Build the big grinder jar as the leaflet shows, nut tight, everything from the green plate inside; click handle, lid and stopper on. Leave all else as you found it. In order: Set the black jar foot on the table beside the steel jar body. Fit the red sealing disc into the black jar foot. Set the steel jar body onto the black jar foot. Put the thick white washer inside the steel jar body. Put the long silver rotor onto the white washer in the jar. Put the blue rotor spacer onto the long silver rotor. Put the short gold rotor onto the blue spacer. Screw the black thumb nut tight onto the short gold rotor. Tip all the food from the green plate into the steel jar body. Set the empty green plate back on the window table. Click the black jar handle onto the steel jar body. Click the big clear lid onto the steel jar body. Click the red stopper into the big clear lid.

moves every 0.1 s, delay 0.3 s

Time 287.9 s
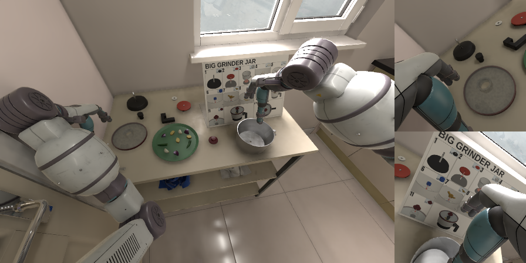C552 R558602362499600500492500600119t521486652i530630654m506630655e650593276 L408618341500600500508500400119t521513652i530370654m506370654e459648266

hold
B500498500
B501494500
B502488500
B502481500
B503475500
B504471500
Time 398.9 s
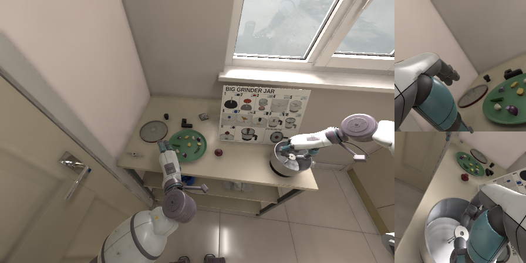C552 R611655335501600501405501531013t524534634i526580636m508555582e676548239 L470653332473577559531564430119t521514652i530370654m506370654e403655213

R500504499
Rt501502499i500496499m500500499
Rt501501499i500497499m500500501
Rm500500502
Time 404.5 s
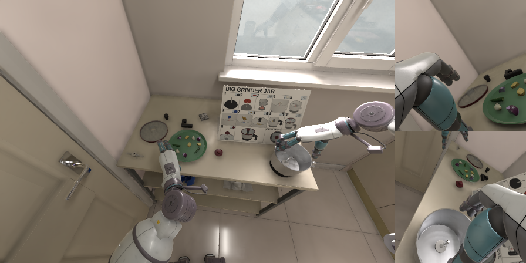C552 R610641335501600501405501531119t522486652i534630654m509630654e677545234 L470653332473577559531564430119t521514652i530370654m506370654e419659196

R442498506499486500500t500510501i500490500m500490500 L490530465489498494500
R436503507500484500500t500512501i500491500m500490500 L490538462488497494500e490487466
R436505508500484501500i500490500m500489500e486514555 L490540462488497494500e487486469
R437506507499485501500i500490500m500489500 L490541463487498494500
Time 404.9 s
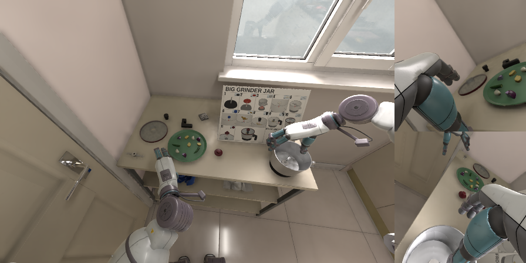C552 R592639337501600500401501515106t522493653i534618655m509621654e675549247 L468660319478585548537553424119t521514652i530370654m506370654e418656185

R437507507500485500500t500501498i500489500m500489500 L490541463487498494500
R437507506500484500500t500505499i500489500m501489500 L491541465488497494500e490485476
R437508506500484501500t500508500i500489500m501489500 L492541469488497495500
R437509507500485501500t500510500i500489500m500489500e465515558 L494536479490498496500
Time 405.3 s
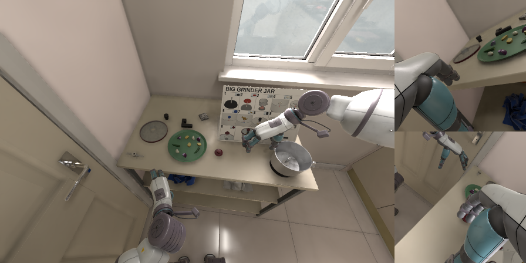C552 R564641340501600500400501491083t522503654i534605655m509607654e667556272 L464678302485594531544534417119t521514652i530370654m506370654e412649171

R437510507499485501500t500511500i500489500m500489500e460514557 L497529488492499496500
R437508507500485501500t500510500i500495500m500494500e455514555 L499516496
R437507506500485501500t500510500i500495500m500495500e452515551
R438509505500485500500t500511500m500496500e447516549 L500501499
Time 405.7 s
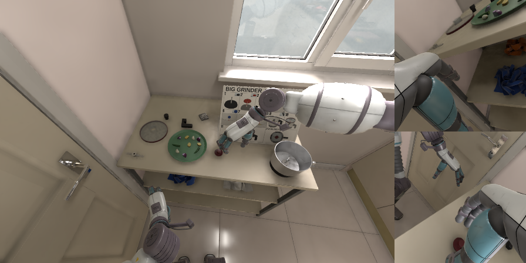C552 R537645342501600500405501468058t522513653i534591655m509593654e652563298 L461694291491598516548519415119t521514652i530370654m506370654e410645166

R438508506500484501500t500501500i500499500m500499500e443514546
R437508507500484501500t500503499i500497499m500497499e440514542
R437509507500485500500t500501500i500499500m500499500e437514537
R437508506500485500500t500506500e435513533
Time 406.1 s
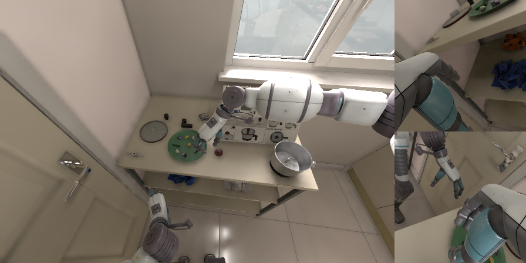C552 R509648345500600499416500446042t522525654i534586655m509587654e628569319 L461695291491598515549518414119t521514652i530370654m506370654e410645166

R437508506501485501500i500501500e433511528
R437509506501485501500i500499500m500499500e430511524
R437507507501485501500i500501500m500499500e427509519
R438509506500485501500m500500501e425510514
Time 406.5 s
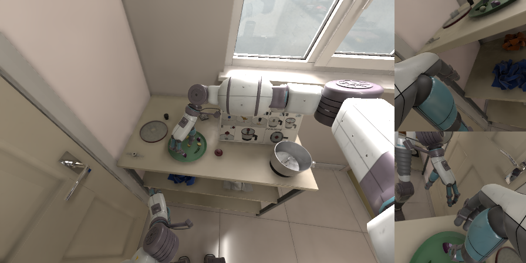C552 R482653347501600498430499428038t522528653i534585655m509586654e599575334 L461696291491598515549518414119t521514652i530370654m506370654e410645166

R438509506500485501500i500501500m500501500e423508509
R437508506501484500500e420507504
R437508506502484500500e417505498
R438509506501485500500e416503492
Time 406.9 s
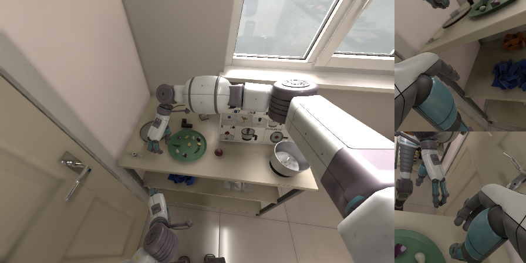C552 R454656350500600498449498414037t522529653i534586655m509586655e566580340 L461696291491598515549518414119t521514652i530370654m506370654e410645166

R442508507501486501500e417506484
R452507505501488500500e429510479
R464505503502492500500e444504480 L500499500
R482504502502496500500e470500489
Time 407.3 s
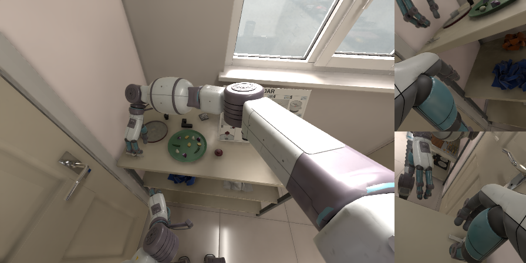C552 R428659353499600497471497404037t522529653i534586655m509587654e529582336 L462695291491598515549518414119t521514652i530370654m506370654e410645166

hold
R502501501
hold
hold
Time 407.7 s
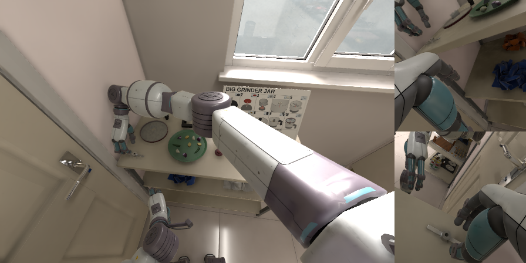C552 R418661354500600498478498402037t522529653i534586655m509587654e514584331 L462695291491598515549518414119t521514652i530370654m506370654e410645166

hold
R499501500
R499501501
hold
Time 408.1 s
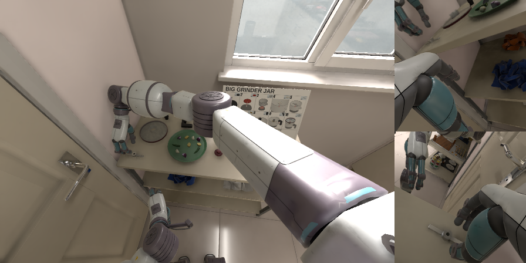C552 R418661354500600499478499402037t522529653i534586655m509587654e514583331 L461695291491598515549518414119t521514652i530370654m506370654e410645166

hold
hold
R504508495
R508516491
R508521491
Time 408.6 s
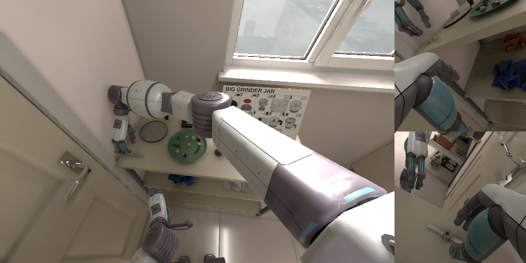C552 R417661354500600499478499402037t522529653i534586655m509587654e513584331 L461695291491598515549518414119t521514652i530370654m506370654e410645166

R506520493500499500500
R503517496
R501512498
R500506500
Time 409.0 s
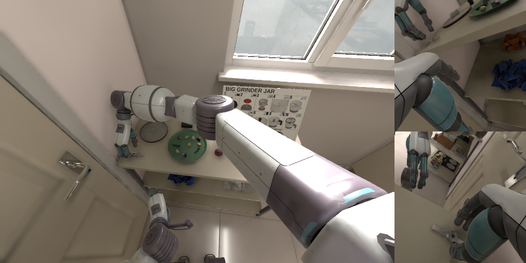C552 R420668351500600499478499402037t522529653i534586655m509587654e517589330 L461695291491598515549518414119t521514652i530370654m506370654e409645166

hold
hold
hold
R499501500t500504500i500497500m500497500
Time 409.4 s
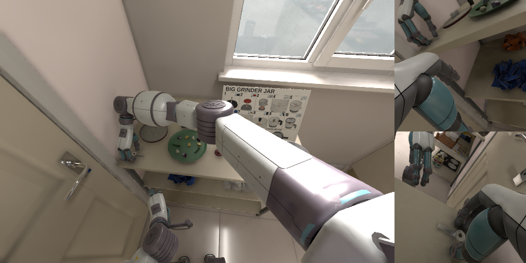C552 R420672350500600499479499402037t522529653i534586655m509587654e516590329 L461695291491598516549518414119t521514652i530370654m506370654e410645166

Rt500507500i500493500m500493500
Rt499510500i500490500m500490500
R500501500499499500500t499512500i500489500m500489500
Rt500502500i500499500m500499500
Rt501507498i499497499m500497499
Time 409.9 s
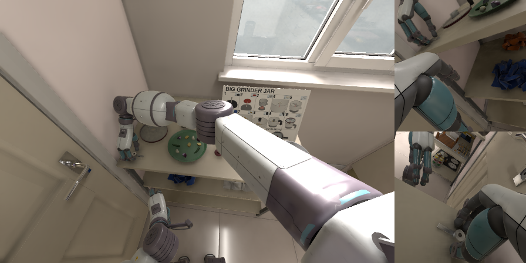C552 R420672350500600499479499402028t522533653i534582655m509582654e516590329 L461695291491598515549518414119t521514652i530370654m506370654e410645166

Rt501513496i499495498m499495497
Rt501516495i499492498m499492497
Ri499493498
Rt501515496i499493498
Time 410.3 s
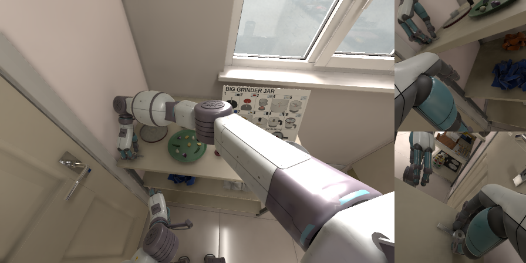C552 R420672350500600499480499402017t522539653i533576654m509577654e515590329 L461695291491598515549518414119t521514652i530370654m506370654e410645166

Rt501514496
hold
R502499500501501501500t500510497i499494498m500494498
R511494499502506504500t500509497i499495498m500495498e535498513
R523487497503511507500
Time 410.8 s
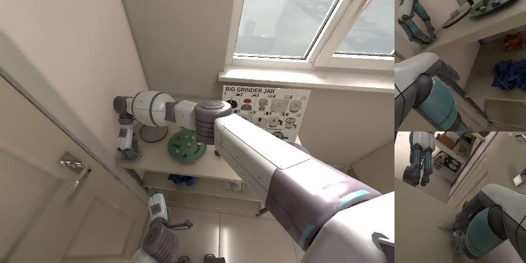C552 R420672350500600498480498402014t522541653i534575654m509576654e515590329 L461695291491598515549518414119t521514652i530370654m506370654e410645166

R536482496504513508500t501511497m500494498
R544481494504515508500t501513497i499494499e586500513
R551481493503516507500t501515496i499493498m500493497e589496507
R558482493502515505500e588494501
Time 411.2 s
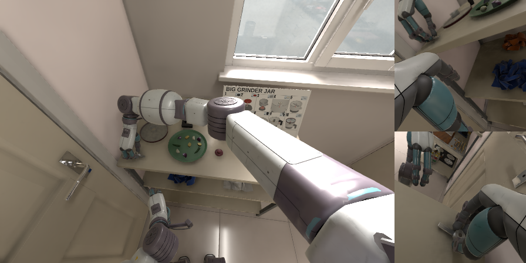C552 R427669349494600503469501405015t521540653i533574654m509576654e539590335 L462695291492598516549518414119t521514652i530370654m506370654e410645166

R562484493501515503500t501515496i499492498m499492497e585493494 L501491502501500501500
R564486494500514502500e579492489 L505476507504500503500
R565486495500513501500e574490484 L511463517507499504500
R565489494498513500500e570490480 L517458526508499505500
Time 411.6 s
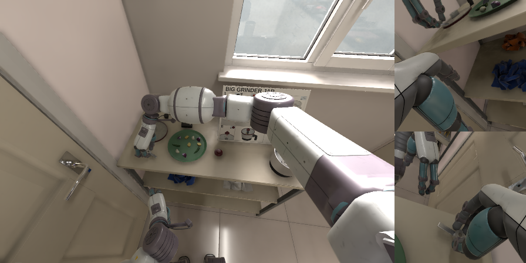C552 R449661347487599511449503414014t521541653i534574654m509576654e576587337 L461695291491598516548518414119t521514652i530370654m506370654e410645166

R564489495498512499500e565488477 L520455534509500506500
R563490495498512499500e562487473 L522455536509500506500
R563489495497512499500e561486469 L522456537510500506500
R563489495497512499500e558486465 L522457536510500506500
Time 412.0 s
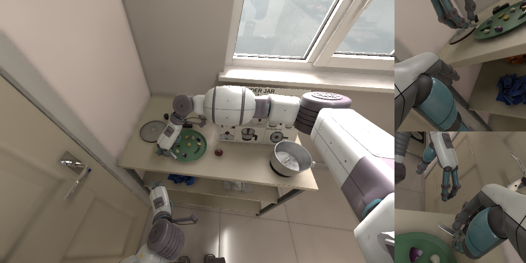C552 R477656345489598514432503427013t521541653i534574655m508576654e607582328 L467678300485596526547530417119t521514652i530370654m506370654e419652174

R564490495497512499500e556485461 L519463531508500505500
R564490495497513499500e553484458 L516471525507500503500
R563490495496513500500e550483455 L509482515505500502500
R562490495496513500500e546482453 L503492506
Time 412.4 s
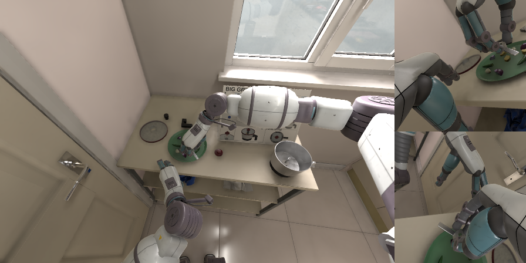C552 R505651342492599513420501440013t521541653i534574655m508576654e633576313 L476659317477589539544545422119t521514652i530370654m506370654e433660190

R563489495497514499500e543480450
R563491495497514499500e539480448
R563491495497514499500e534480448
R563492495497515499500e530479447
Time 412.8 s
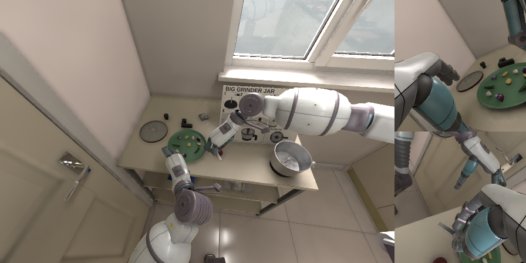C552 R532646340494599510409499458013t521541653i534574655m508576654e654568292 L479652322475587543543550425119t521514652i530370654m506370654e436662195

R564493496497515499500e526479447
R564492496497515499500e522478448 L500500500
R564493496497516499500
R563494496497516499500
